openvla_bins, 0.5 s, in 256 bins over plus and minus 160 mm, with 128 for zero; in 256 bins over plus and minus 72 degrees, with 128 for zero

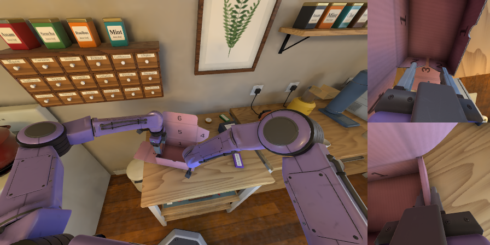R 69 200 715, 14 27 95, 98 13 -18, 15. L -134 137 702, 0 72 69, -22 68 -70, 61. Base. Camera 663, 0 -73 -69

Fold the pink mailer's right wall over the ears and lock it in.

128 132 131 128 128 128 34 128 128 128 128 128 128 168 128 128 128
